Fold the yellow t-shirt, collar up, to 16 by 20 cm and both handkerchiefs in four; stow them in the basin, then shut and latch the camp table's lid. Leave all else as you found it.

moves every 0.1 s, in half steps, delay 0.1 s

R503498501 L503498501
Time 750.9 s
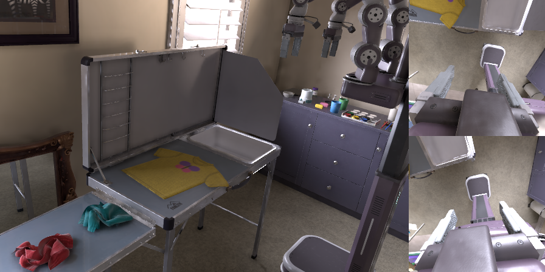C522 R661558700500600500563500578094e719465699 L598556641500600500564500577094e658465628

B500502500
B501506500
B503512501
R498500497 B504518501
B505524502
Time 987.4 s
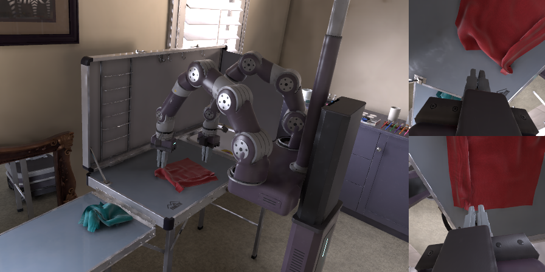C522 R525679619500600500428500569000e557561608 L475678596498600502593502463000e507568562

R531510464500510500500 L487504531502508503500
R518504480 L494502516503504501500
R507500493 L498500504503502501500
hold
hold
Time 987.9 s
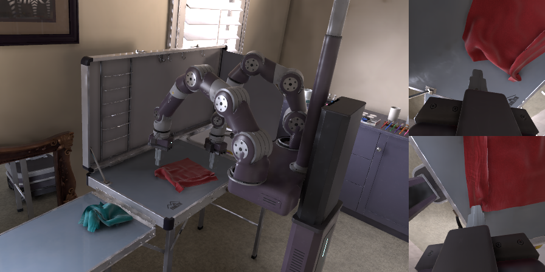C522 R530681612500600500432500573000e557561606 L473679601497600504590504457000e507571563

hold
hold
R503510498499500498500 L502516506
R508524497498500497500 L503534515501500502500
R511538495498500494500 L503552525502500503500
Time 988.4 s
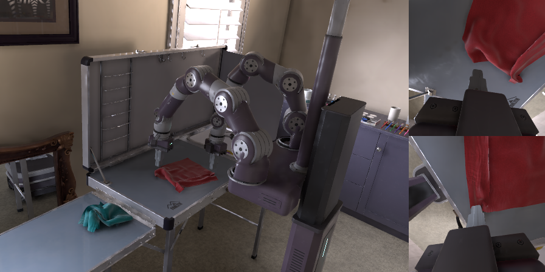C522 R531684612501600499432501573000e555563607 L473683603497600504590505458000e506574565

R513544494498500494500 L503560529503500505500
R511540495499500496500 L504556527
R509530496501500497500 L504542519504500502500
R505514497 L503522508
R503502498500500500500
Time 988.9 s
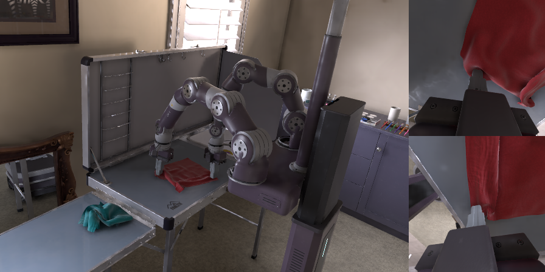C522 R533693611505600499432505573000e550570607 L473696609495600506590507458000e505585570

hold
hold
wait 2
R502500499
R502502499 L502500499
R502504499 L502502499
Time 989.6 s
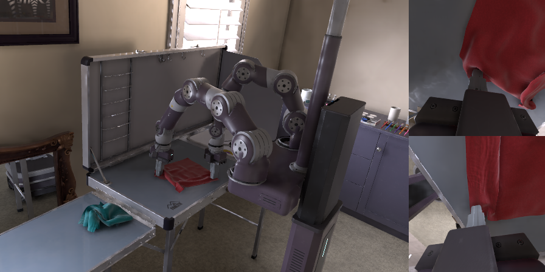C522 R533693611505600498432505573000e550570607 L473696609494600507590508458000e505585570

L500504500
R502502499
R502502499 L502502499
hold
hold
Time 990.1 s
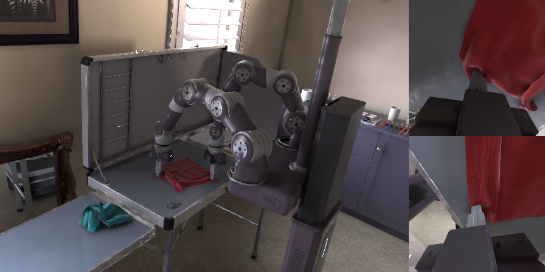C522 R533695611505600498432505573000e550571607 L473697609494600507590508458000e505585571

hold
R502500499
L502500499
R503502501 L497502502
R504502499 L485500506
R506502498 L477500509
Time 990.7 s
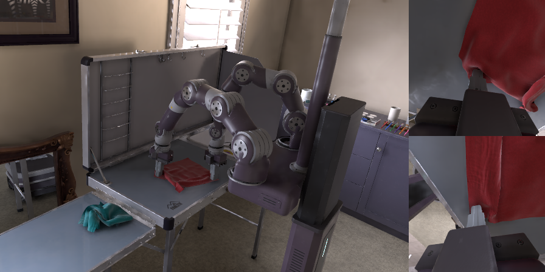C522 R533695611505600498432505573000e550572608 L472697609495600506590508458000e504587571

R506502498 L474500508
R506502501 L474500508
R507502500 L474500508
R507502500 L474500508
R507502500 L474500508
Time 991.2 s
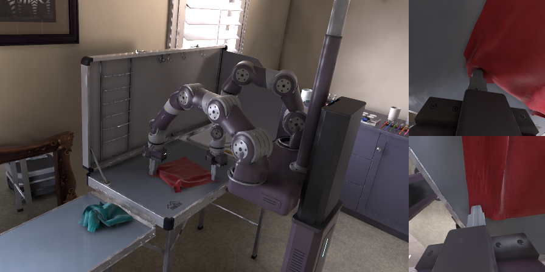C522 R535695611505600498432504573000e550572608 L465697612495600506590507458000e501591571

R509502499 L475500510
R510502500 L475500510
R510502500 L474500508
R509502499 L474500508
R509502499 L475498510
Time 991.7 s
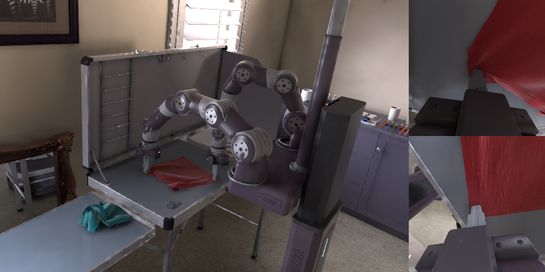C522 R536695611505600498432504573000e551571608 L458697615495600506590507458000e498597571

R509502499 L475498510
L480500506
hold
R504502499
hold
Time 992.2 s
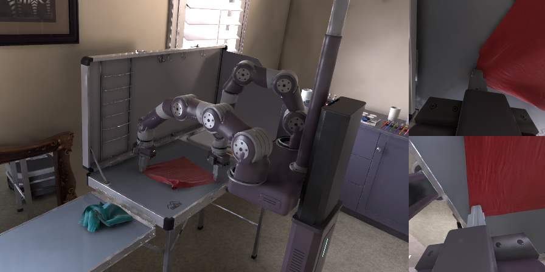C522 R537695612505600498432504573000e551571608 L454697616494600506590508458000e497601571

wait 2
R503484501 L501482497
R503466501 L502462496
R499454503 L504450492499500503500
R497452507 L508448487498498501500
R494460512 L513456484499496498500
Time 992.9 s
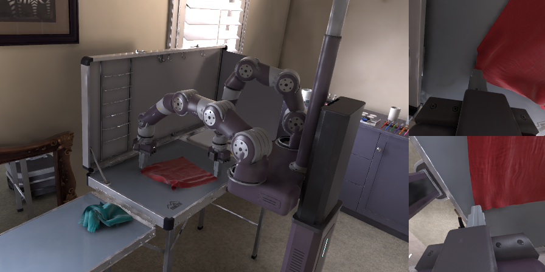C522 R537688612505600498432504573000e555564608 L454689615493600506590509458000e498592569

R488470518500498500500 L515466480498494497500
R483476524501498502500 L522472475498494497500
R478478528 L527474469498494497500
R471478535501498502500 L533476463496494498500
R465482541 L538478460496492498500
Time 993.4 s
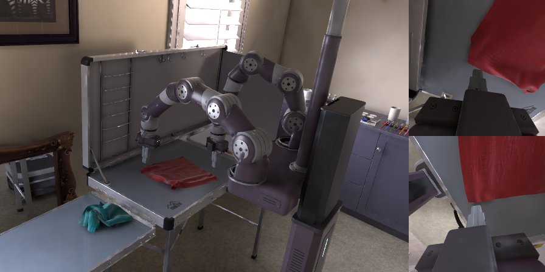C522 R532680619504600499431504573000e558561611 L459681609495600505593506463000e501580566

R460484547502498503500 L546480454498492497500
R453486552 L551482448497494495500
R449488557 L555486443497494495500
R444490563499500503500 L560488439497494495500
R442492567501498504500 L564490434496494498500
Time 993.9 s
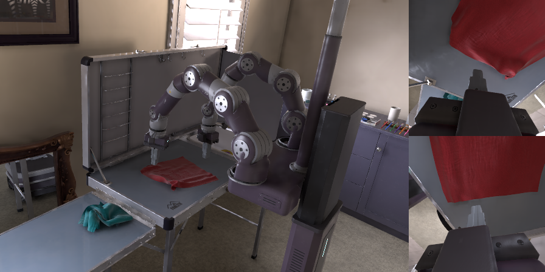C522 R519677633503600499430503572000e554564618 L472677595497600503595503469000e507566559

R437494570 L567492432496494498500
R446496559 L558496440498494497500
R457498547502500503500 L548498453498496497500
R477500526 L528498474498498497500
L510498490
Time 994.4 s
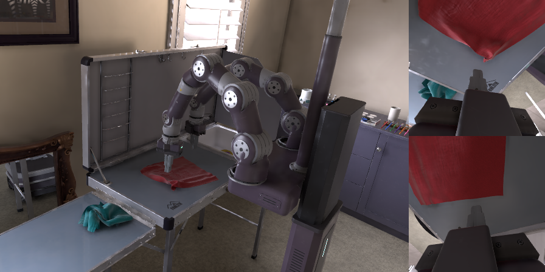C522 R505676649501600499429501571000e550572625 L486675580499600501596501473000e513558553

R500498500
hold
R499500498 L503502501
R489508505501500502500 L509512503499502498500
R477518513502500503500 L516524509499504498500
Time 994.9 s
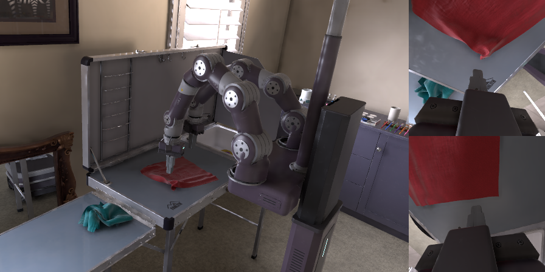C522 R504676649500600500429500571000e549573625 L487676580500600500596500473000e513559554

R471532518503500505500 L522538514496508498500
R465544519503500505500 L523550516496510498500
R466552518503500505500 L519556514498508497500
R474552515503500505500 L513556513499506498500
R485546510503500505500 L510546508500504500500
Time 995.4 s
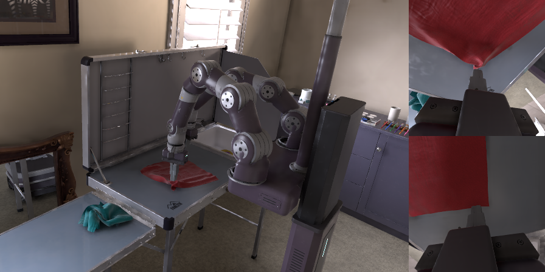C522 R496687654497600502430497571000e543587628 L491689583502600497594497467000e510570562

R492536506 L507534503
R497518502 L503518501
R500504500
hold
hold
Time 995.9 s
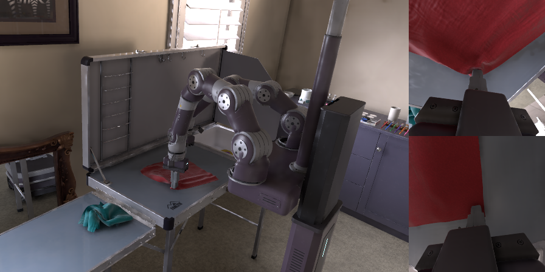C522 R494694656496600503430495571000e542591629 L492695584502600497594497466000e509574564

hold
R502500499 L502500499
R502502499 L502502499
R502504499
R502504499 L502502499
R502502499
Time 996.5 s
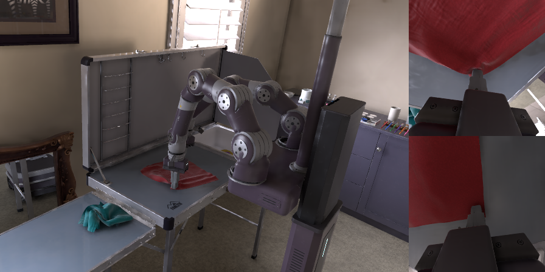C522 R494695656495600503430494571000e542592629 L492696584502600497594497466000e509574564

R500502500 L502502499
hold
hold
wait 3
L501500497
L500502493
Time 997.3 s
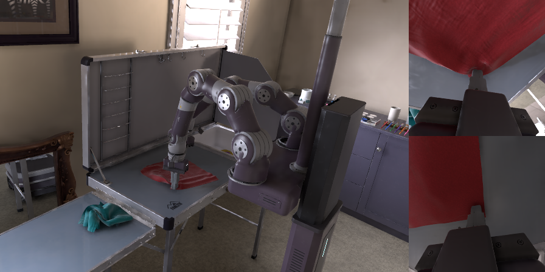C522 R493695656495600503430494571000e542592629 L492696584502600497594497466000e509575564

L500502486
R503502501 L501500477
L502502474
L500502476
R503504501 L500500476
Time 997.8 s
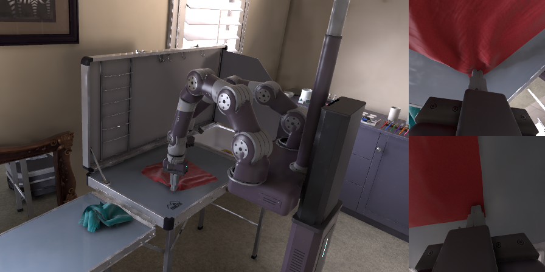C522 R494695656495600503430494571000e542592629 L492696580502600497594497466000e508574562

L500502476
R503502501 L500502476
R501502502 L502502474
L502502474
R503504501 L501500480
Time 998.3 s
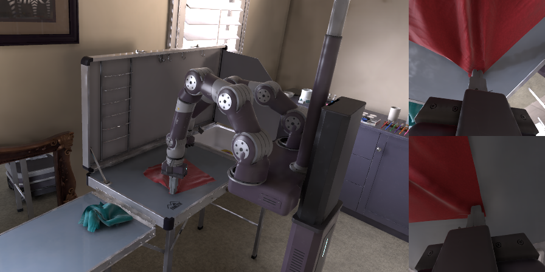C522 R493695656495600503430494571000e542593630 L492696574502600497594497466000e506573559

hold
L502502496
hold
hold
R503482498498500497500 L502480499501500502500
R505460497495500493520 L499456498504502502520
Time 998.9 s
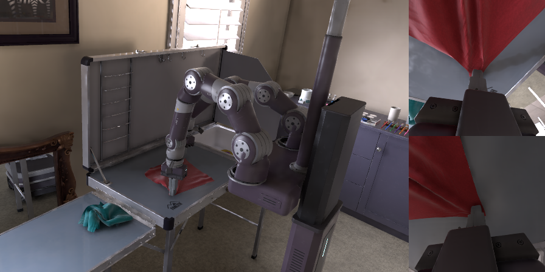C522 R494695656496600503430495571000e542592630 L492696572502600497594497466000e507571557

R510442493495500493500 L493438505504508502500
R519436485497500495540 L486434512503512501533
R530438470498500497525 L474436523501516502500
R543444456499500498531 L461440534500520500525
R556450444 L449448545500522500500
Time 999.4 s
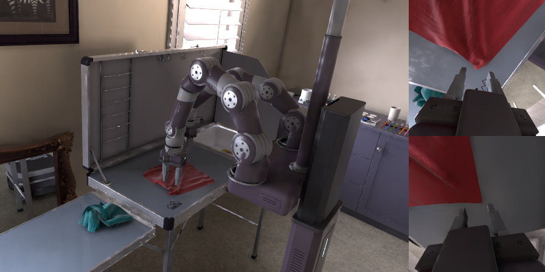C522 R499680652500600500430500571060e547577626 L487680576500600500590500456061e511560553

R567458435499500498514 L440458554500520500514
R564472434 L445472550500516500500
R553484447 L456482542500512500500
R532492468 L475492524
R512496489 L493498507501502502500
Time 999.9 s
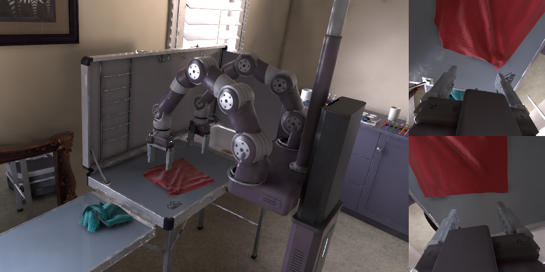C522 R513672637500600500430499571085e555563618 L473672588501600499582499443085e507563556

hold
hold
R495500496500492500497 L509500499500494500497
R485502496500484500493 L517502500500486500494
R478504496500474500500 L524506500501478502500
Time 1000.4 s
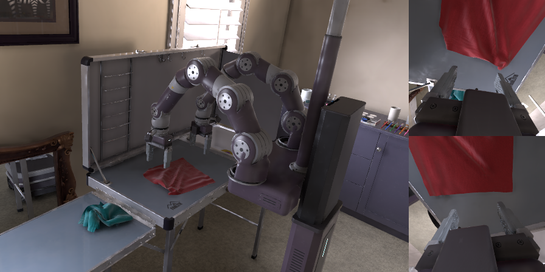C522 R513672636500600500427500568078e554564617 L474672589501600499584499445079e508563556

R472506495500468500496 L527508501501472502496
R471508493500466500500 L530508501500470500500
R469508494499466503496 L532508500500470500495
R469506494499466503500 L532508500500470500500
R469506494500466500496 L532508500500470500496
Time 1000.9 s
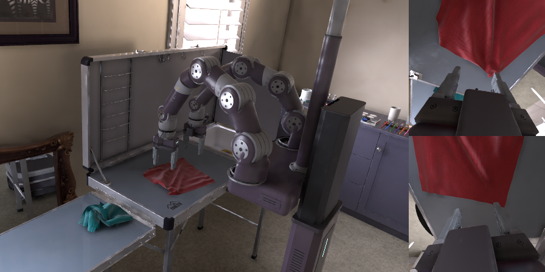C522 R504674635500600500410500543070e549568617 L481675589500600500595500469070e512562558

R469506494500466500500 L530508501500470500500
R469506494501466502496 L530508501500470500496
R469506494499466503500 L530508501500470500500
R469506494499466503496 L533506502502470499496
R469506494501468502500 L532506500502470499500
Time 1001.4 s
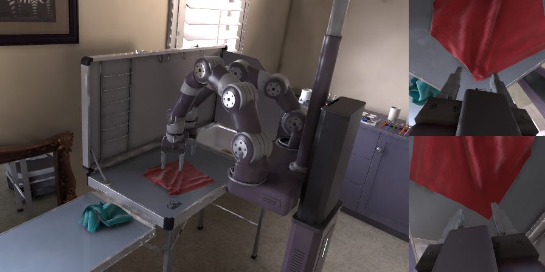C522 R496676634500600499401500512058e544574616 L489677589500600500600500498058e515561559

R469506494500466500496 L530508501500470500496
R469506494500466500500 L530508501500470500500
R469506494501466502496 L531508503500470500496
R471506493499466503500 L532508500500472500500
R471506493498466501496 L532508500500472500496
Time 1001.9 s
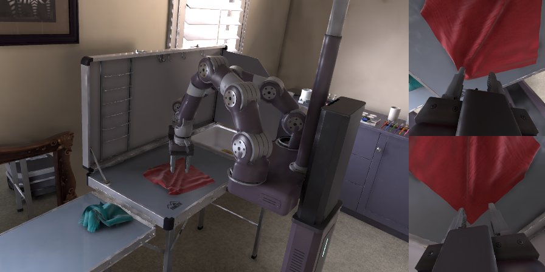C522 R487678632500600500402500479050e539581615 L497680590499600500596501526050e519562561

R469506494501468502500 L530508501500470500500
R469508494501468502496 L530508501500470500496
R469508494500466500500 L532508500500470500500
R471506493500466500500 L530508501502472499500
R475504495499472503500 L526506502502476499500
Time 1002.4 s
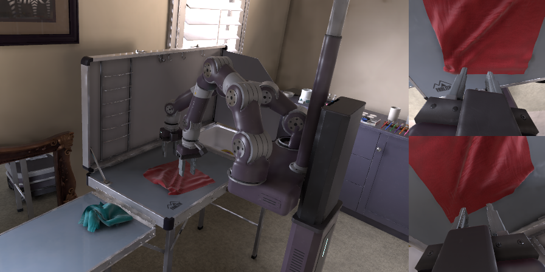C522 R478681631501600500414501449042e535590614 L506682590499600500585501552042e522562564

R483502497499480503500e487512502 L520504501500482500500e506502501
R492500498
R499500498501498502497 L504498499500498500497
hold
hold
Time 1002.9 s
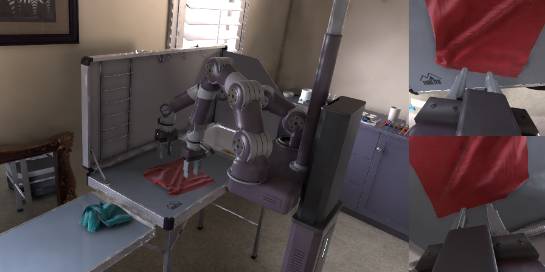C522 R475682631500600500421500439039e533591614 L509683590499600500579500561039e524562564

R502498499500500500500
hold
hold
R502522499500496500500 L498524497
R502546496500494500500 L494550492499498498500
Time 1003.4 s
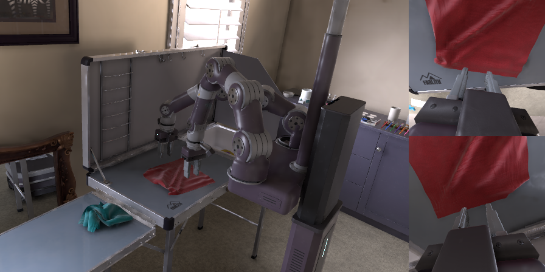C522 R475682630500600500421500438039e533593614 L509684590499600501579500561039e523564565

R501558494500494500500 L493560490
R501554494500494500500 L496554491500498500500
R502534496 L500532493
R503508498
hold
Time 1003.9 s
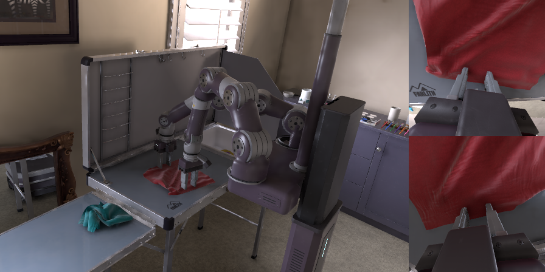C522 R474694630501600500424500435039e532601614 L507696589500600500578500562039e519573568

L502498499
hold
hold
R502502499 L502500499
R502504499 L502502499
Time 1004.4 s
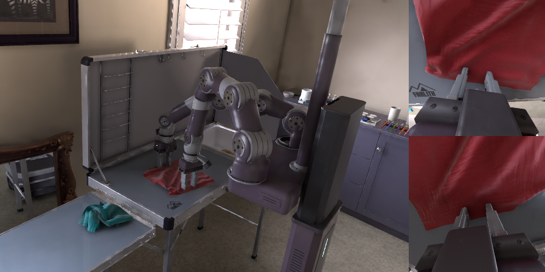C522 R475694630500600500424500435039e532602614 L507696588500600500578500562039e519573568

R502506499 L502504499
R504506499 L502504499
R504508499 L502504499
hold
hold
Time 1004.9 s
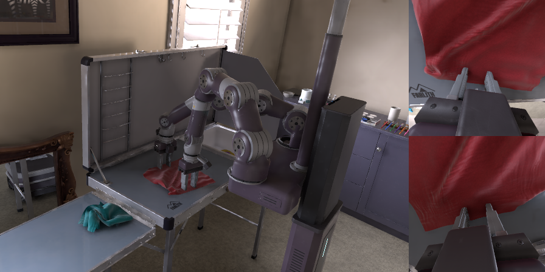C522 R475695630500600500424500435039e532602614 L507697588500600500578500562039e519573569

R503506498
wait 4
R504506499500498500490 L502504499500498500490
hold
L502504499500500500500
hold
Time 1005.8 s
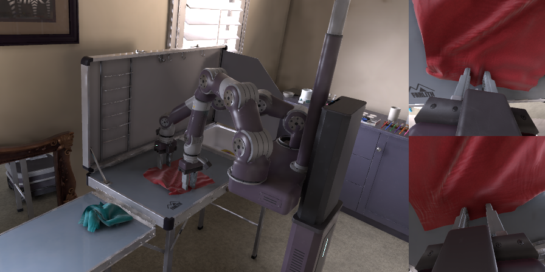C522 R475695630499600500425500434039e532602614 L507697588500600500578500563029e519573569

hold
hold
L502502499
hold
R503506498499500498490 L502504499500500500490
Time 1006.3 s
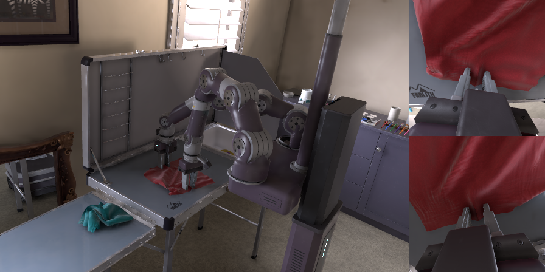C522 R475695630499600500425500434029e532602614 L507697588500600500578500563029e519573569

hold
hold
hold
R504506499500500500490 L501504497500500500491
hold
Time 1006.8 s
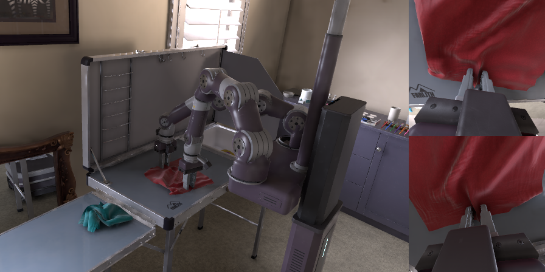C522 R475695630500600500425500434009e532602614 L507697589500600500578500563010e519573569

hold
hold
R502506499499500498495 L502504499500500500495
L502502499500500500495
hold
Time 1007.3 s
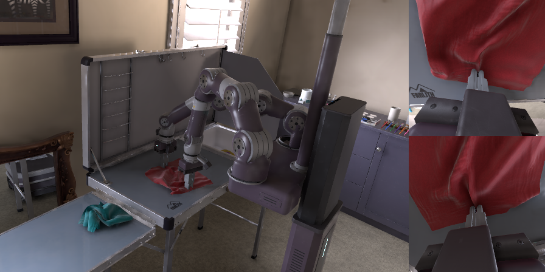C522 R474695630500600500425500434002e532602614 L507697589500600500578500563002e519573569

R504506499 L502504499
hold
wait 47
R504492499500504500500 L502486499500502500500
R504474499501508502500 L502468499501504502500
R503450501502510503500 L502450499504506502500
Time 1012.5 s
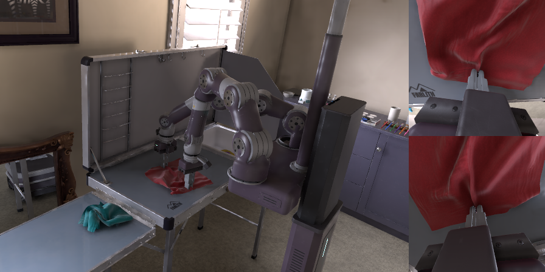C522 R475694630500600500423500436002e532599614 L507695589500600500579500562002e520571567

R506434501501512504500 L502436499504510502500
R508432504501516504500 L497432499502514503500
R508434512501520504500 L493434500502516503500
R511432519501524504500 L484434501502522503500
R514434524501526504500 L474434501503526505500
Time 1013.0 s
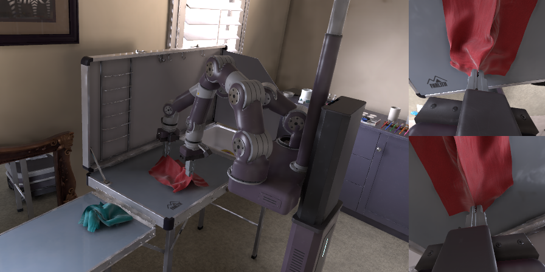C522 R476677632495600501415496448002e537583615 L506678589497600504585500552002e524557559

R515438526501528504500 L467438501503528505500
R518448526499528503500 L464450501501528504500
R520460525499530503500 L462460504501530504500
R519468524498532504500 L460470506501532504500
R519474524498532504500 L460476508500532507500
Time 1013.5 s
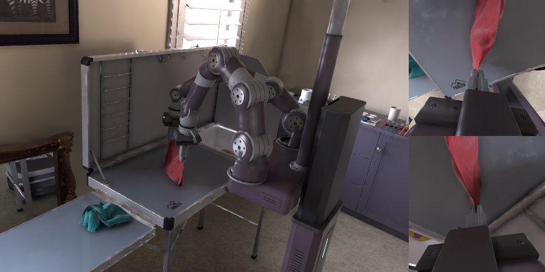C522 R480663639491600503404492473002e543572617 L496664590495600507596503527002e524551552

R519478524499534503500 L455478509500532507500
R519480521501534504500 L455480512500532507500
R518484519499532506500 L456484513500532507500
R517486518498532504500 L455486516500532507500
R516490516498534504500 L458490519499532506500
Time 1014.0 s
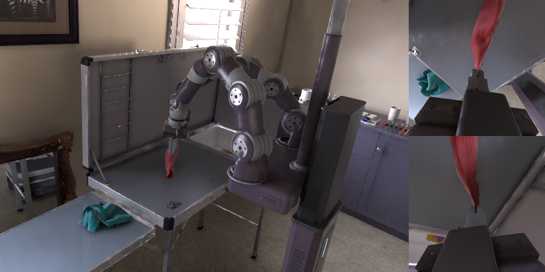C522 R485658645488599505401487504002e547566619 L483659593492599510600509496002e519552552

R516492513498534504500 L459492521499534506500
R516492509497532502500 L460494523500534507500
R516494506497532502500 L460494523498532508500
R518496505498532504500 L458494524497532507500
R518496505498532504500 L458496524499532506500
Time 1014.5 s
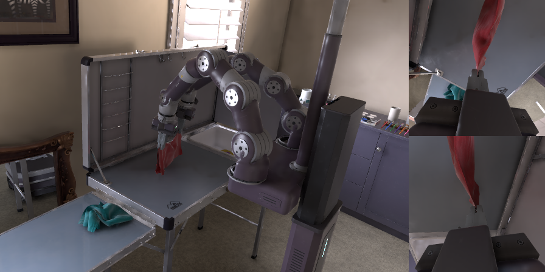C522 R489657648486599506408485535002e551563620 L472658600490599510593513465002e514556555

R518496502497532502500 L459496526500532507500
R514496500497526502500 L467498523499526506500
R511498498498520504500 L475498517499520506500
R506498498 L486498507
R503498498500504500500 L496498501501502502500
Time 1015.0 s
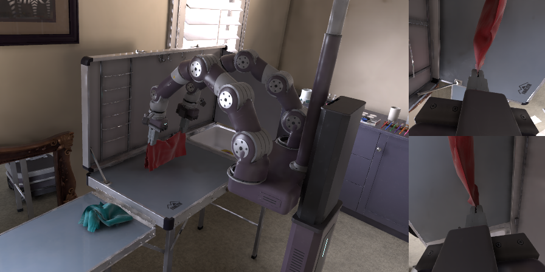C522 R492656648484598508420483557002e553561619 L463658606488599512581517443002e510561558

L502498499
R502498499
hold
hold
hold
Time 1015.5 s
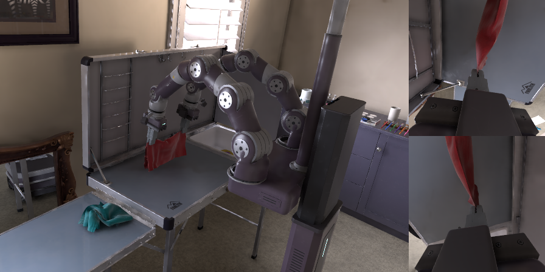C522 R492656649485599508420483557002e553561619 L462658606488599512581517443002e510561558

hold
hold
hold
hold
hold
